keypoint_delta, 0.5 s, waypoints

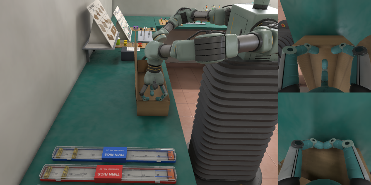R 64 620 1375, -31 95 -3, 83 25 -50, 13, tips 0 -11 129, 6 -1 130, -24 13 131. L 76 552 889, -1 100 -1, -86 -1 -51, 38, tips 0 27 130, 22 -11 129, -26 -14 132. Base. Camera 1436, 1 50 86, 100 -2 0

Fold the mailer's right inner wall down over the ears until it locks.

R499506498512503492490496506t500513493i480492484m519491489 L501508498498500500506499505t500502503i503497503m501500500 B500500500
